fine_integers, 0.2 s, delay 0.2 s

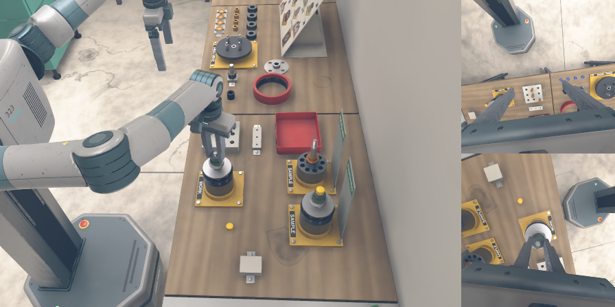R 638 -14 177, 0 0 -100, -91 42 0, 29. L 475 264 338, 0 0 -100, 0 100 0, 128. Base. Camera 783 -798 1094, -8 65 -76, 100 5 -6
63756,-1368,17694,-16945,26454,-39,2917,47526,26351,33784,22,-31398,-4,12800,0,0,0

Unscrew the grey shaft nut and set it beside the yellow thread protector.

63773,-1371,17684,-27416,15349,-20,42,47543,26333,33778,23,-31407,-22,12800,-2,8,-2
